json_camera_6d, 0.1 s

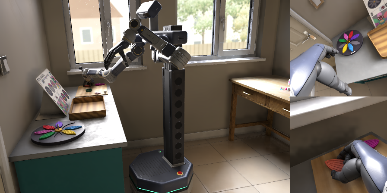R -570 -110 2290, -53 64 56, 54 -26 80, 20, tips 15 22 125, 15 72 126, 7 43 74, -10 40 66, -22 39 59. L -155 -168 1308, 4 96 28, 93 -14 35, 96, tips 15 12 123, 21 -106 124, 4 -106 125, -13 -107 122, -28 -104 102. Base. Camera 547, -4 -96 -28
{"right": {"position": [-0.570, -0.110, 2.290], "rotation": [-0.655, -0.727, 0.205, 0.538, -0.258, 0.803], "gripper": 0.020, "thumb": [0.015, 0.022, 0.125], "index": [0.015, 0.072, 0.126], "middle": [0.007, 0.043, 0.074], "ring": [-0.010, 0.040, 0.066], "little": [-0.022, 0.039, 0.059]}, "left": {"position": [-0.155, -0.168, 1.308], "rotation": [-0.375, -0.250, 0.893, 0.926, -0.138, 0.350], "gripper": 0.096, "thumb": [0.015, 0.012, 0.123], "index": [0.021, -0.106, 0.124], "middle": [0.004, -0.106, 0.125], "ring": [-0.013, -0.107, 0.122], "little": [-0.028, -0.104, 0.102]}, "base": [0.000, 0.000, 0.000]}

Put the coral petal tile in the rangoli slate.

{"right": {"position": [-0.570, -0.110, 2.290], "rotation": [-0.656, -0.726, 0.206, 0.538, -0.258, 0.803], "gripper": 0.004, "thumb": [0.016, 0.033, 0.122], "index": [0.017, 0.058, 0.122], "middle": [0.007, 0.043, 0.071], "ring": [-0.010, 0.040, 0.063], "little": [-0.021, 0.039, 0.057]}, "left": {"position": [-0.155, -0.168, 1.308], "rotation": [-0.375, -0.252, 0.892, 0.926, -0.138, 0.350], "gripper": 0.096, "thumb": [0.015, 0.012, 0.123], "index": [0.021, -0.106, 0.124], "middle": [0.004, -0.106, 0.125], "ring": [-0.013, -0.107, 0.122], "little": [-0.028, -0.104, 0.102]}, "base": [0.000, 0.000, 0.000]}
